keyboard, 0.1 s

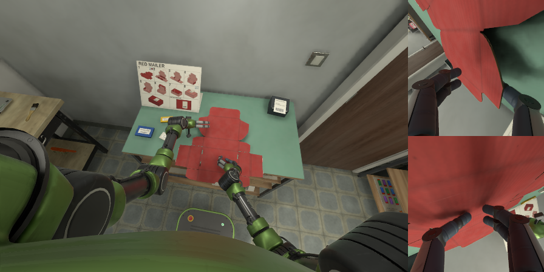R 120 913 355, -26 63 73, -94 -35 -4, 20, tips 0 -17 144, 12 20 147, -12 20 147. L 2 868 576, 82 49 28, -57 66 50, 53, tips 0 36 146, 12 -34 147, -12 -34 147. Base. Camera 935, 0 87 49, 100 0 0

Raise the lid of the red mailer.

R> z7 L> a1 r14 s9 i2 e2 j1 x1
